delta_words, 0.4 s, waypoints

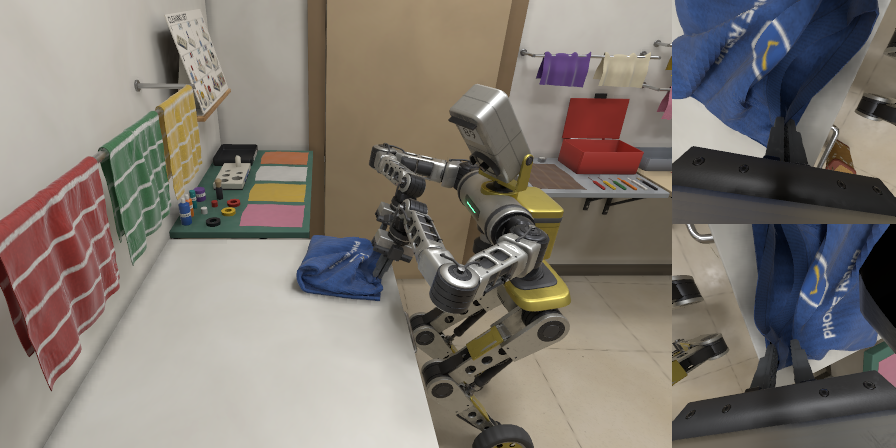R 155 692 1155, -37 93 -2, -93 -37 -3, 20. L 134 701 1004, -37 93 -1, 93 37 3, 3. Base. Camera 1526, 1 48 88, 100 -2 0

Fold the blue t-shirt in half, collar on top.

R right 4 up 1 near 1 L right 0 close 3 B500500500
